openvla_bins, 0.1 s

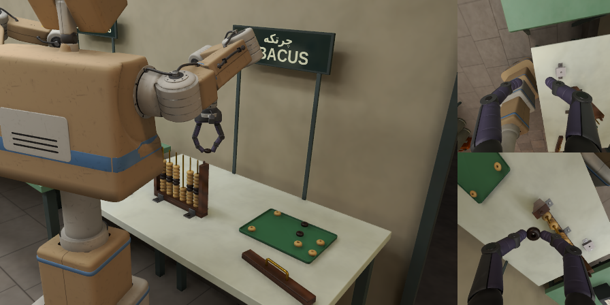R -73 -15 1352, -3 94 35, -99 2 -16, 22, tips 0 -20 146, 0 18 147. L -575 -106 1430, -4 94 35, 73 -21 65, 39, tips 0 28 146, 0 -28 147. Base. Camera 712, 4 -94 -35

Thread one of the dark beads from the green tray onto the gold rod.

111 124 133 128 128 128 15 128 128 128 128 128 128 128 128 128 128 128 128 79 128 128 128 128 128 128 128 128 128
